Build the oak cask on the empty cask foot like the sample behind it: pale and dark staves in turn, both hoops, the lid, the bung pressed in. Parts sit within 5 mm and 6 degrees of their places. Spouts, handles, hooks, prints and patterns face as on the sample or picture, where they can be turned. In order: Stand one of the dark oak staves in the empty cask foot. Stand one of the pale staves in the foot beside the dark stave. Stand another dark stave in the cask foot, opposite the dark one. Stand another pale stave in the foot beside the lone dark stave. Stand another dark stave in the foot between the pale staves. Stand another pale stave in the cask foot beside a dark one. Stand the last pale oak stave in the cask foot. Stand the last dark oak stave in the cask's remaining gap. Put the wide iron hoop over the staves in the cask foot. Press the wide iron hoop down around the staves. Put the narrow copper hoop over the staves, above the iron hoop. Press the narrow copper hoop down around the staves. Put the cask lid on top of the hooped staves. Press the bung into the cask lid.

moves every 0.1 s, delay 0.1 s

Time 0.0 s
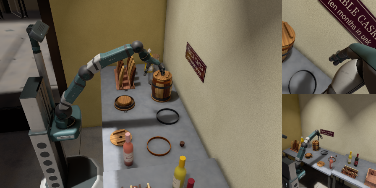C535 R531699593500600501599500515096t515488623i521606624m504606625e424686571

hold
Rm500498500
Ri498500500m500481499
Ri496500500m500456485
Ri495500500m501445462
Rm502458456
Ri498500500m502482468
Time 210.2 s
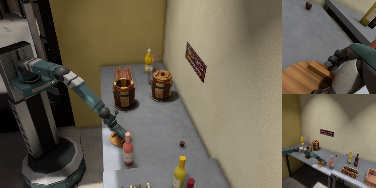C535 R484784523513599510575497434056t517512624i524582625m506584626e388687570

R504504507491485507500m500494499
R504504508491485507500t500510499
R503505508491484506500
R503505509490484505500
R502505508491486505500t500505500i500496500m500497499
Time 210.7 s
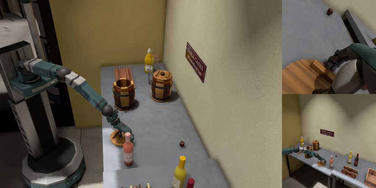C535 R486783525502600496590497457055t516513624i524583625m506583625e389689573

R501505505495491503500
R500506503498496502500
R499506502500499501500i500495500m500499500
hold
Rt501504500i500496500
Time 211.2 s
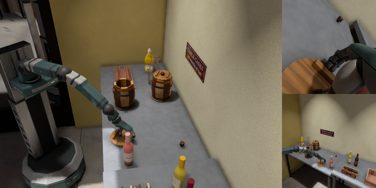C535 R487783527499599486595497470054t515513624i523583625m506582625e390689574

R500505504t500501500i500499500
R500505506t500499500i500501500m500501500
Rt500497500i500503500m500503500
R499505503t501495500i500505500m500505500
Rt501500500i501500500m501495501
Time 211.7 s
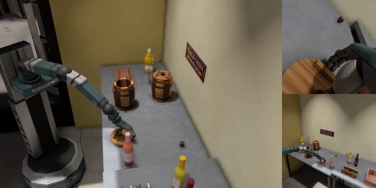C535 R487784528499599487595497470058t514511624i523586625m506583624e390689574

Rt501506500i501497500m501498501
R500501501500500500500t501510500i500495500m500495500
Rt501512499i500496500
Ri500496500m500495499
Rt501511499m500493499
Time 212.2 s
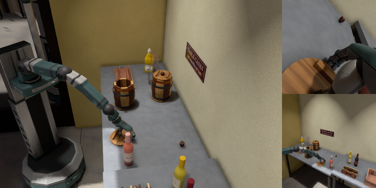C535 R486785529499599487596497471057t515512624i524584625m506584625e390689574

Rt500512499i499495500m500492499
Rt500513499i499494500
Rt500514499m500491499
Rt500516499i500493500
R500501500t500517498
hold
Rt501519497i499492499m500490498
hold
Rt501521497i499491499m500488498
R500496501
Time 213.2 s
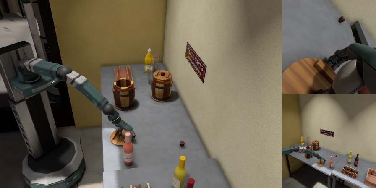C535 R486785529499599487596497471056t515512624i524583625m506584625e390689574

R499486503t501523497i499490500m500488498
R499473510500499500500t501524496m500487498
R497462521500497500500t501525495i499489499
R495457531500496500500
R494455539500495501500t502527495i499488499m500485497
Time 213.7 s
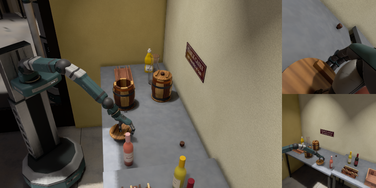C535 R486773535500599487596497473055t515513624i524583626m506584625e389678577

R493454545501494501500
R493454547501494501500t502529494i499487499m500484497
R493454548501494500500
R493455548501494500500t502531493i499486498m500483496
R493455548501493501500
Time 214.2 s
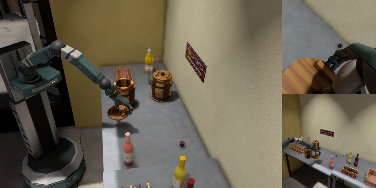C535 R482750558501599487599497483055t515513624i524583625m506583625e383652588

R493456549501493501500t502533492i498485498
R493460552501492501500
R494466556500491501500t502535491i498484498m499482495
R495475561500490501500
R496485564500490500500
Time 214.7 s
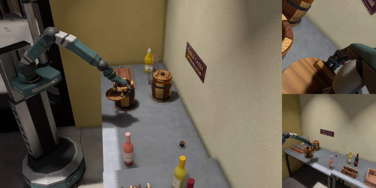C535 R478730584502599488600497498055t515513624i524583625m506583625e373636600

R496493563500490500500
R497498558500490500500
R498500549500491500500
R499500538500493500500
R499500525
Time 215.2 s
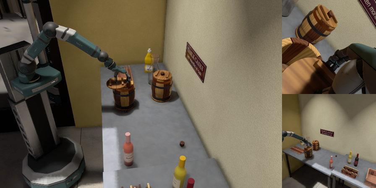C535 R476727613505599488599497515055t515513624i524583625m506583625e369631611

hold
hold
R499499501500500501500
hold
hold
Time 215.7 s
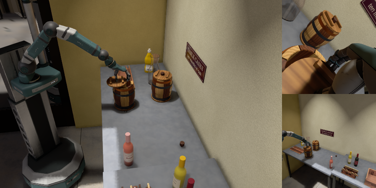C535 R476727617504599488598498517055t515513624i524583625m506583625e369631613

R508501505501500500500
R516502510502500500500
R523503515503501501500
R525503517503501501500
R520506514
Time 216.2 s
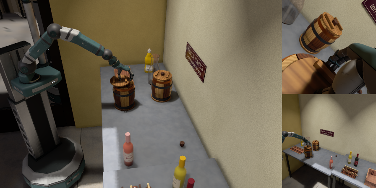C535 R483728622503600491599498516055t515513624i524583625m505583625e373635615

R512509509501500500500
R504510504
R501510501
R500510500t501534491m501482496
R499509500
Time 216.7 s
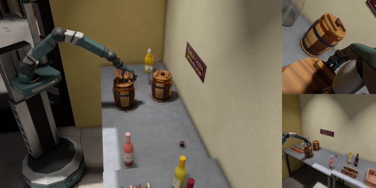C535 R487733626503600493599498516055t515513624i524583625m506583625e379641616

R499506500
hold
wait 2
Rt501518498i499492500m500491499
Rt499500500i500499500m500499500
Rt500498500i500502500m500502500
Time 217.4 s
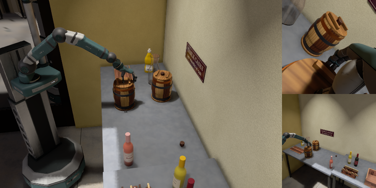C535 R487735626503600493599498516056t514513624i524583625m507584625e380642616

Rt500496500i500504500m500504500
Rt500491499i500508500m500508500
Rt501492500m500507500
Rt501496500i500501500m500502500
Rt501499500m500497500
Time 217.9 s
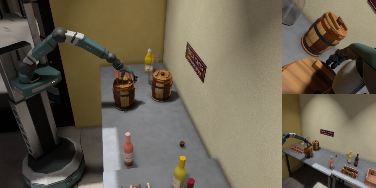C535 R487735626503600493599498516072t515505624i524591625m507592625e380642616

hold
hold
R500499499
hold
R500494500t500500501
R500485500
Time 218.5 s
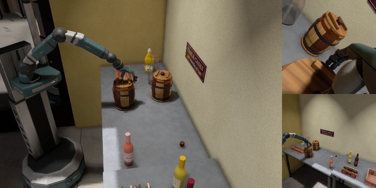C535 R487735625503600492599498516068t516505624i524589625m507588625e380642616

R495476499
R487469498t500501500
R483471497500501500500
R483477497t500500499
R487487498
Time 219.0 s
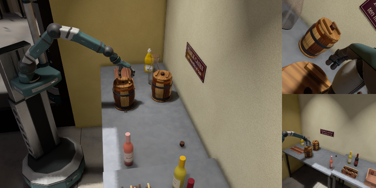C535 R482722625504600493599498515068t516506625i524589625m507588625e373635616

R494494499500500500500
hold
hold
hold
hold
B500500499
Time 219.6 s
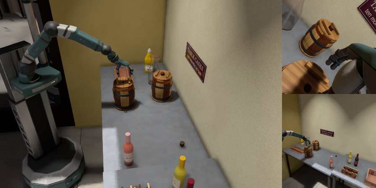C535 R480720624504600493599498515068t515505624i524589625m507588625e370632615

B500500493
B500500482
B500500469
R500500498 B500500457
B500500446
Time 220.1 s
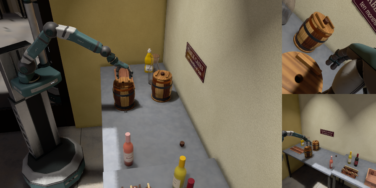C535 R480720613503600492600498509068t515505624i524589625m507588625e369632612

B500500437
R499500499 B500500429
B500500424
B500500421
B500500421
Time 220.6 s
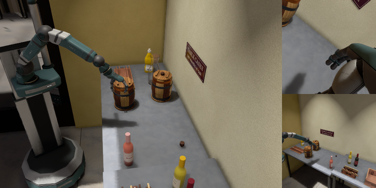C535 R472720569501600492599498484068t515505624i524589625m507588625e365632597

B500500422
B500500426
B500500432
B500500439
B500500448
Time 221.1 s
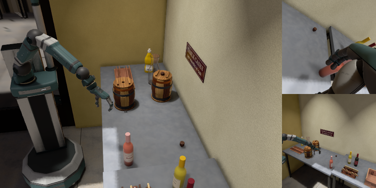C535 R452720526499600492591498459068t515505624i524589625m507588625e356632581

R500500500 B500500459
B500500472
R501499501 B500500485
R501499501 B503500498
B509500509
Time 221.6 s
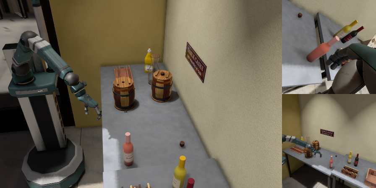C535 R441720510498600492586498449068t515505624i524589625m507588625e350632574

B518500519
B528501529
R501501499 B537501538
R501501500 B545502546
B552503553
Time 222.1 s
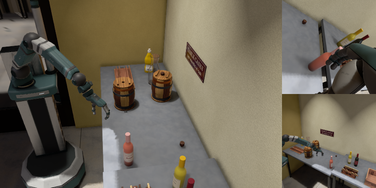C535 R454720511499600492590498457068t515505624i524589625m507588625e356632567

R500500501 B559503560
B563504563
B567504569
R501500501 B570505572
B572505572
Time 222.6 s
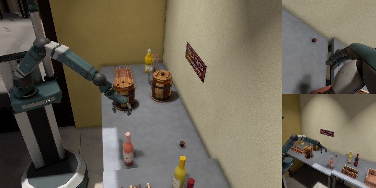C535 R485720519501600492598498479068t515505624i524589625m507588625e376632551

B571505573
B570505571
B567505568
B563504563
R500500500 B557504557
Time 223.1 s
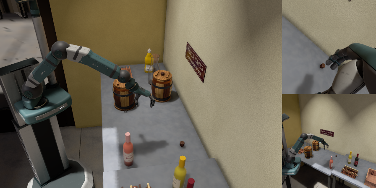C535 R518720536503600493600498506068t515505624i524589625m507588625e404632538

B551503551
B544503544
R499499500 B536502535
B526501526
R499499499 B517501515
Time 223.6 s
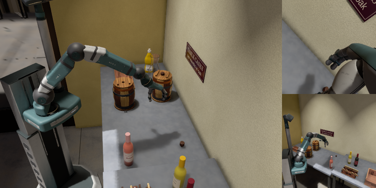C535 R536720551504600493597498523068t515505624i524589625m507588625e425632534

hold
hold
hold
R499500500
hold
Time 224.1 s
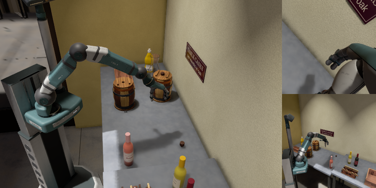C535 R538720551504600493597498524068t515505624i524589625m507588625e429632533

hold
hold
hold
hold
hold
R504503494502503499500t500512500i500490500m500489500
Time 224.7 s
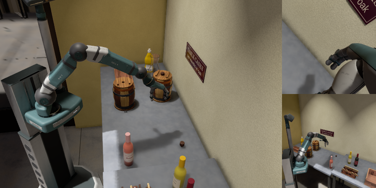C535 R538720552504600493597498524068t515505624i524589625m507588625e429632533

R509508488504507497500i500488500m500488500
R516519481506511497500t500501500i500498500m500497500
R520529476508514497500t500509499i499497499m500497499
R524538470510516497500t500503500i500497500m500498500
R526544467511518496500t500510499i499493499m500493499
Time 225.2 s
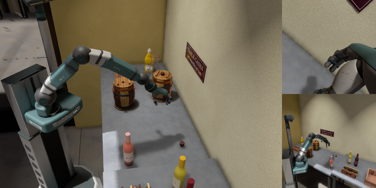C535 R544727545507600501599493510052t515513624i524581625m507580625e434636531

R527546465512519496500t500500501i500497500m500498500
R527546465512518496500t500509499i500496500m500496499
R527546465511517496500t500497501i500501501m500501501
R527546465511517495500t500497500
R525542468511516495500
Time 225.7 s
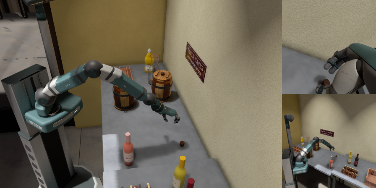C535 R559751529516597517596489476037t516523624i524575625m507574625e448655524

R521536472509513496500
R515527478507510497500
R511519485505507497500
R506510491503504498500
hold
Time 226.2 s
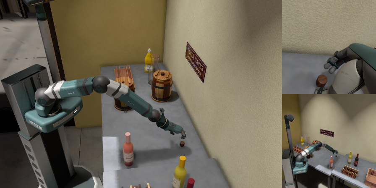C535 R569767517526593528588489454043t515517624i523576626m507576626e456674519

hold
hold
hold
R507506497t500501500i500499500m500499500
R515513495t500506499i500496499m500497499
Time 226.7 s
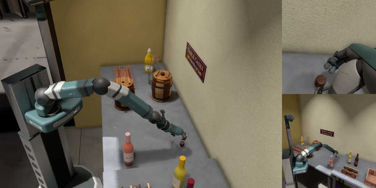C535 R570768516527592528587489453043t515517624i523576626m507576626e456675518

R516520495500500500500t500501500i500499500m500499500
R513522496t500507499i500496499m500497499
R507521497t500499500i501500500m500499500
R503518498
R500511499m500501501
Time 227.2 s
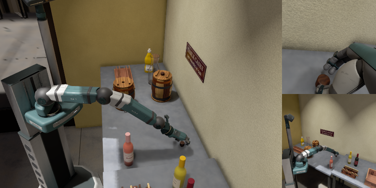C535 R576779514527592528587489452036t515522624i524573625m507573625e459691517

hold
Ri499500500
R500500500t500504500i499495500m500494499
hold
Rm500494500
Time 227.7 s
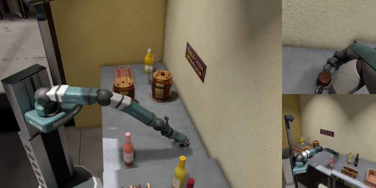C535 R576781514527592528587489452034t515522624i524571625m507571625e459693517

Rt500503500i500496500m500496500
Ri500496500m500496500
Rt500503500i500496500m500495500
Rt500503500i500495500m500495500
Rt500499500i501500500m499500500
Rt501511498i500495499m499495498
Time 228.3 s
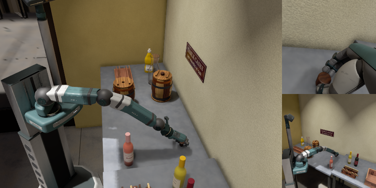C535 R576781514527592528587489452025t515525624i524565625m507564626e459694517

Rt502524492i498490496m499490495
Rt503533488i497485495m500485493
Rt503530488i498485494
Rt502530488i498483494m499485493
hold
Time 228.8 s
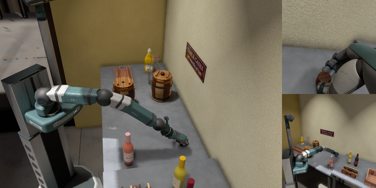C535 R576781514527592528587489452021t516528624i524564625m507563625e459694517

Rm499484493
hold
hold
R498490501
R496479504
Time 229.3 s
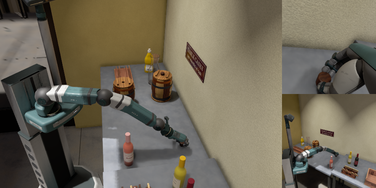C535 R576781514527592528587489452020t515528624i524564625m506563625e459694517

R490467512500499500500
R482462520500498500500
R475458528500496501500
R470458533500495501500
R466461538500495501500
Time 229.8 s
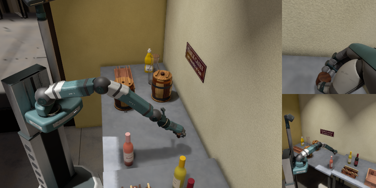C535 R569765522526592529589489455020t515528624i524564625m506563625e455672520

R465464540500494501500
R464465542500494501500
R463467543500493501500
R462469543500493501500
R462470544500492501500
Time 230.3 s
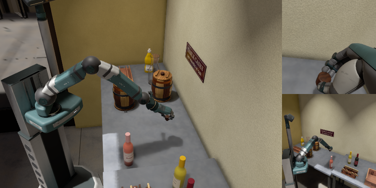C535 R551746541523592531593489465020t515528624i524564625m506563625e443646528

R462472545500492501500
R461473546500492501500
R461475547500491501500
R460476548500491501500
R460479548500490501500
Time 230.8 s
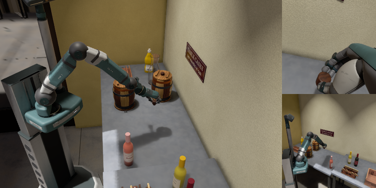C535 R530731563518592534597489479020t515528624i524564625m506563625e426630535

R459480548500490501500
R459482549500489501500
R458484550501489501500t504530488
R458487550501489501500
R457489550500488501500
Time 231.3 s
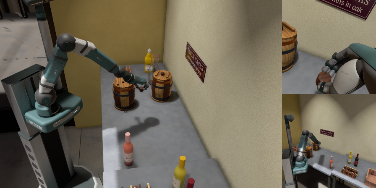C535 R509722587511592537599490497020t515528624i524564625m506563625e411621540

R457492551500487501500
R457496550500487501500
R460500547500488501500
R464502542501489501500
R471503534501492500500
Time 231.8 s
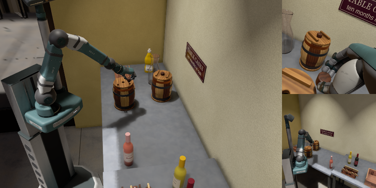C535 R487718611502593538598491518020t516528624i524564625m506563625e402618544

R479503526501494500500
R488503515500496500500
R495501506
hold
hold
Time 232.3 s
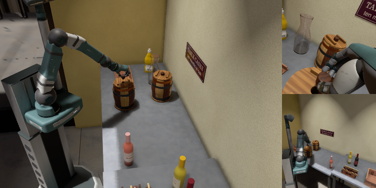C535 R478720621498593538596491527020t516528624i524564625m506563625e400618547

hold
hold
R500499501
hold
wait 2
R500508502
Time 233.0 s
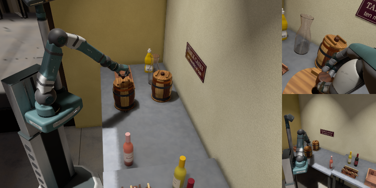C535 R478719622498592538596491527020t516528624i524564625m506563625e400618547

R500516504500499500500
R500519504
R500516503
R499513501
R499511500
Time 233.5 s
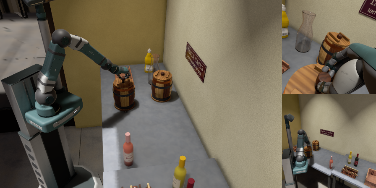C535 R478726623498592538596491528020t516528624i524564625m506563625e404621551

R500511499
R500512499
R500515500500500500500
R500514500
R500514500
